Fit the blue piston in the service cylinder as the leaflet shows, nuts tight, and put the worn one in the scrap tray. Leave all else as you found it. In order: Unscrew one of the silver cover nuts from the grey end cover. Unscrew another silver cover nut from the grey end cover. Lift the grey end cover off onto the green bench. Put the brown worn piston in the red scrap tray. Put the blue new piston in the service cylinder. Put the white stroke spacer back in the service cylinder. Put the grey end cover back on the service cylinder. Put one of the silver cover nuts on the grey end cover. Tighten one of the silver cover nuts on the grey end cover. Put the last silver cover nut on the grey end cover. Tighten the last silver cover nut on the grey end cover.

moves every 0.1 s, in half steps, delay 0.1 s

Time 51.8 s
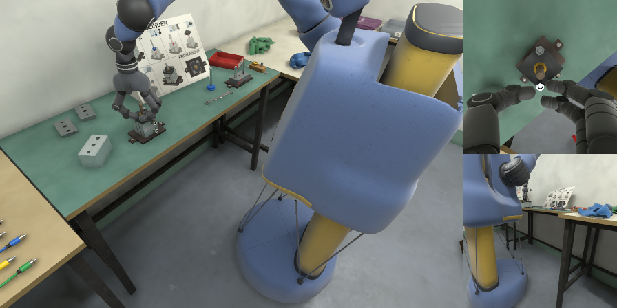C544 R430635431500600500600500496013t500481659i515519660m485513659e506499501

R496498502500598500500t500503500i500498500m500500501
R496498500500598500500t500506500i500495500m500496501e475536527
R496502500500596498500i500495500
R500502502500568498500t500505500i500495500m500495500
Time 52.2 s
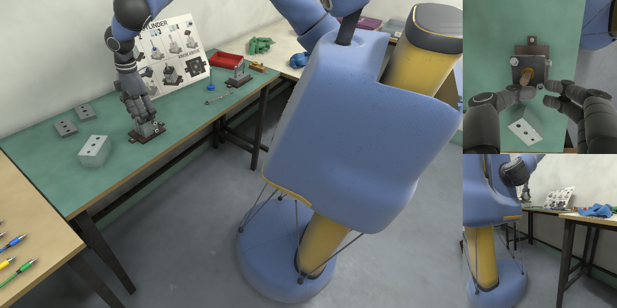C544 R429635432499600500569500428010t500484659i515516660m485516660e500507508

R500500500500528500500t500499500i500498500m500495500
R502498498i500499499m500495499
Rt500501499i500498499m500500499
Rt500504498i500497499m500500499
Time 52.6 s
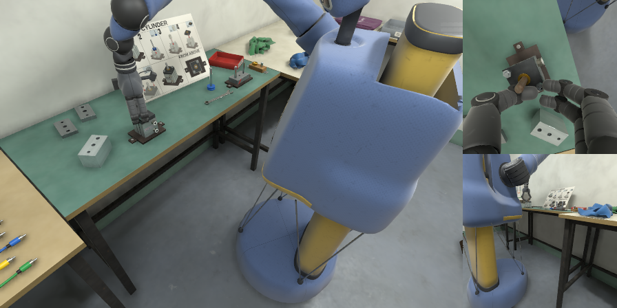C544 R428635432500600500543500410004t500485659i515513661m485510660e498511511

R502498498500474500500i500497498m500500499e505490487
R504498496500440500500i500496498
R505498493502422502500t500504497i500495497m500498499
R506498495502418502500t500505497i500494497e517472472
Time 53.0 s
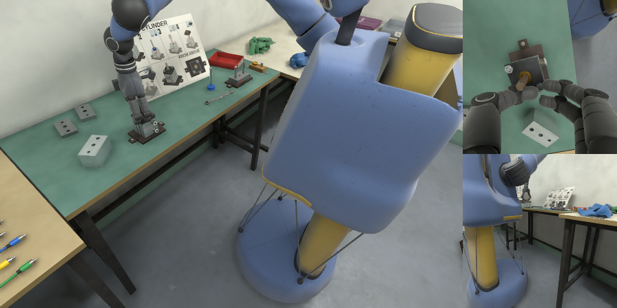C544 R429635432500600500562500422003t500486659i515514661m485509659e500508509

R506498495500418500500m500498499
R506496495500418500500
R506496497500416500500e519472474
R508496499500418500500
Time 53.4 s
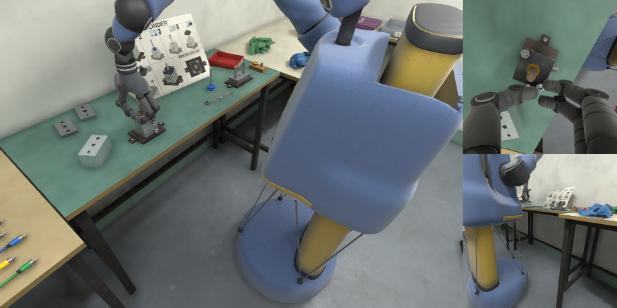C544 R429635431500600500597500474002t500486659i515514661m485508658e504502503

R508496499500418500500
R506496501500418500500e519476470
R506496501500420502500
R506496501502420502500
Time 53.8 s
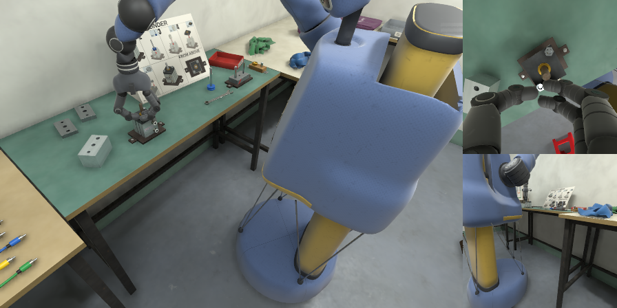C544 R431635431501600500593500536002t500486659i515514661m485507658e508496496

R504494502500444500500
R502492500500478500500
R500488500
R500486500
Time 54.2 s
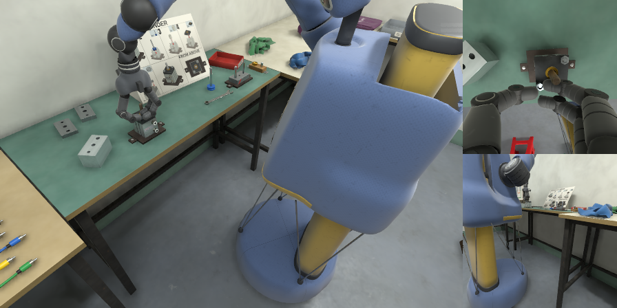C544 R431635432500600500571500571002t500486659i515514661m485507658e512492492

R502484500500500500500
R502484498t500503499i500497499m500499500
R502490498i500498500
hold
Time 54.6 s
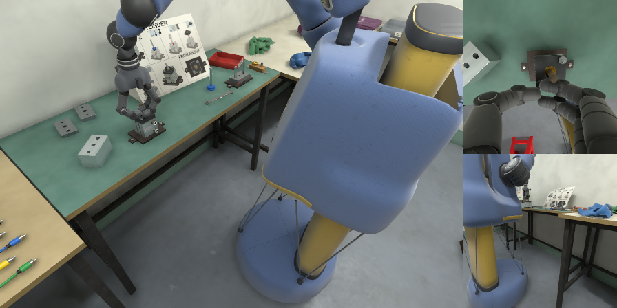C544 R431632432500600500571500571000t500491656i515508658m485507658e513491492

Rt500501500m500498500
Rt500501500i500499500
Ri500499500
R500500498t500499500i500501500m500501500
R500504498t500495501i500505501m500506501
R500504498500530500500t500491502i500509502m500510502e489512509
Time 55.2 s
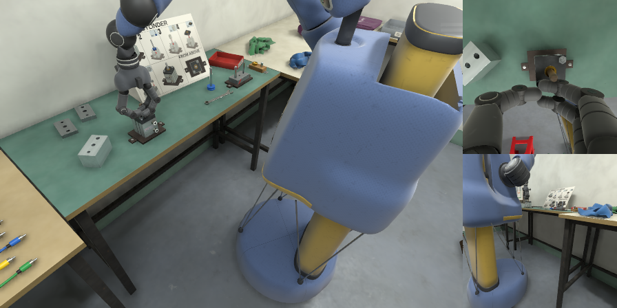C544 R431632432500600500571500571000t500492656i515507658m485506658e513491492

R500502496500570500500t500491502i500509502m500510502
R498502496500590500500m500507501
R496502496500596500500e471532533
R496502496500596500500
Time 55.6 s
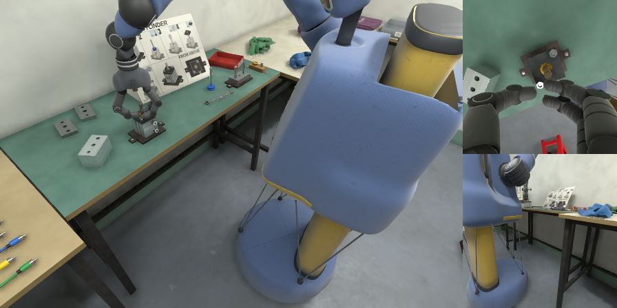C544 R431633431500600500594500534011t500482658i515516660m485516660e509495497

R496500496500594500500
R498500498500566500500
R500498500500528500500e492508503
hold
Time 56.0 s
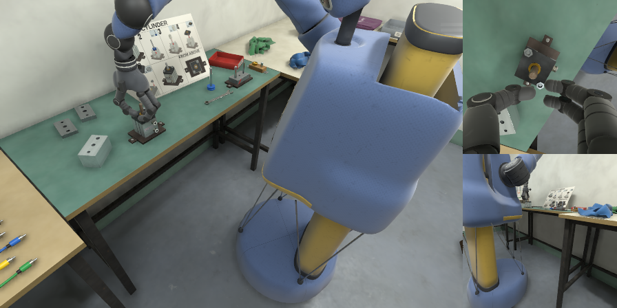C544 R429634431500600499595500469013t500481659i515517661m485518660e504502504

hold
R500504498
R500508498
R502508498
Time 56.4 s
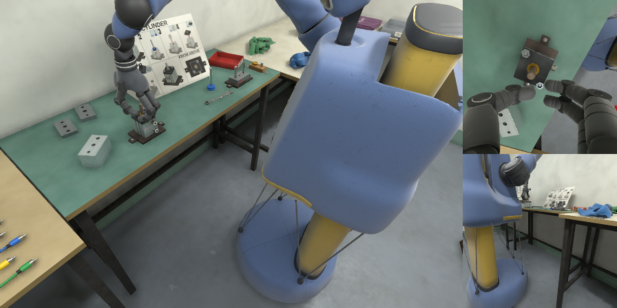C544 R429634431500600500595500467013t500481659i515517661m485518660e504501503

R502504498t500505500i500495500m500495500
Rt500506500
Ri500494500m500495500
Rt500501500i500494500m500495500
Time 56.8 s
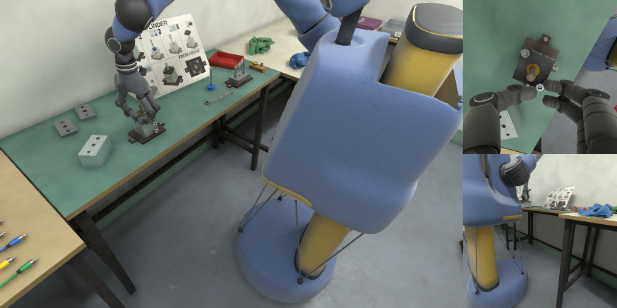C544 R429635431500600499595500468007t500485659i515514661m485514660e503502503

R502500500t500499500i500499499m500495500
Rt500499499m500495499
Rt500502498i500497498m500500499
Rt500504498i500495498m500500499
